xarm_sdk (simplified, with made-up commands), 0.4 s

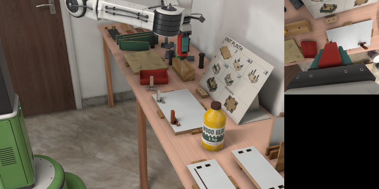R 786 32 260, 1 0 -100, -4 -100 0, 46. Camera 204 -1327 864, 23 83 -51, 96 -28 -3
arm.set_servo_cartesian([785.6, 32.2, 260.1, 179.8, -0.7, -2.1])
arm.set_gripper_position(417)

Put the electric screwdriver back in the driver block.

arm.set_servo_cartesian([834.8, 120.3, 264.9, 179.8, -1.2, -3.0])
arm.set_gripper_position(330)
